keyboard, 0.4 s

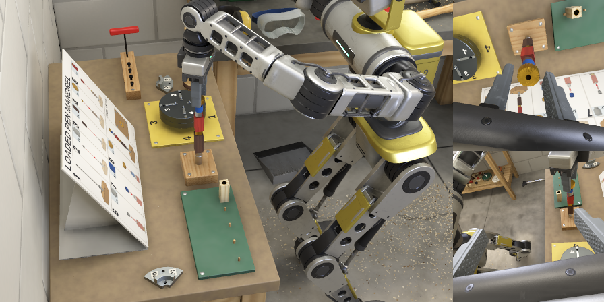R -19 754 1430, 37 54 -76, -92 11 -37, 110. L -37 909 1208, 0 100 0, -22 -1 -97, 38. Base. Camera 1146, 2 66 75, 100 -3 0

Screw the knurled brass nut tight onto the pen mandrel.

L> f1 q28
